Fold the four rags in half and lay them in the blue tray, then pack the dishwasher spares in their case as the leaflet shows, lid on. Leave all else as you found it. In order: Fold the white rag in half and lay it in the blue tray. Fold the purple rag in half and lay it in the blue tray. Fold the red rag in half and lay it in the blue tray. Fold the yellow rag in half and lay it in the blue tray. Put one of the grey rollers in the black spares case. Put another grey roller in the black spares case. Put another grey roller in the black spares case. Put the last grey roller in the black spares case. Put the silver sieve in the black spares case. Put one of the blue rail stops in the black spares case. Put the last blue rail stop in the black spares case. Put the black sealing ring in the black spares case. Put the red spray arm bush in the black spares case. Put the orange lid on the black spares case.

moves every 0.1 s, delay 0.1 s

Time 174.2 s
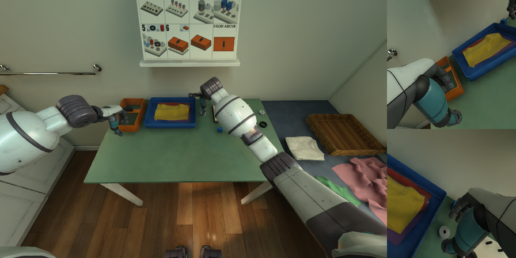C552 R515653418500600500499500600056t521520653i530596655m506596654e581623299 L410633361500600500501500400056t522481654i530404655m506404655e336573245 E500552

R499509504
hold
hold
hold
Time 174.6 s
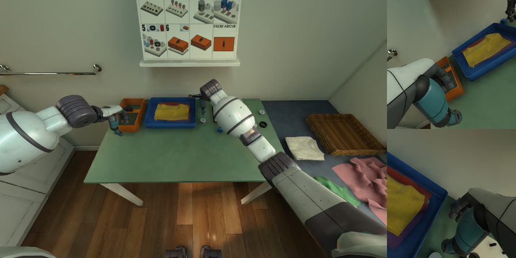C552 R514655419500600500499500600056t521520653i530596655m506596654e580624299 L410633361500600500501500400056t522481654i530404655m506404655e336573245 E500552

hold
R500500497
R500500494
R500500490e506502496
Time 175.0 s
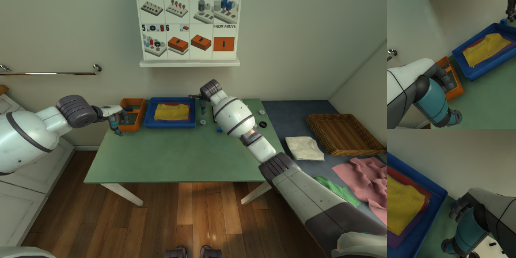C552 R515655418500600500499500600056t521520653i530596655m506596654e581624298 L410633361500600500501500400056t522481654i530404655m506404655e336573245 E500552

R499499488e507502495
R499499484
R499501481
R499502479
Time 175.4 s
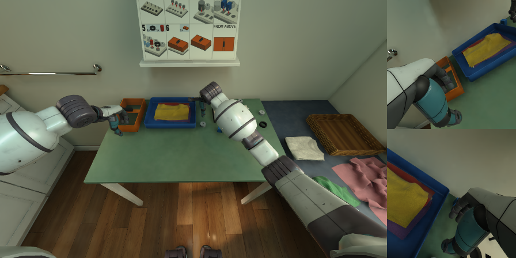C552 R514655411500600501499499600056t521520653i530596655m506596654e584626295 L410633361500600500501500400056t522481654i530404655m506404655e336573245 E500552

R498502480
R499503482
R499505484
R499506488
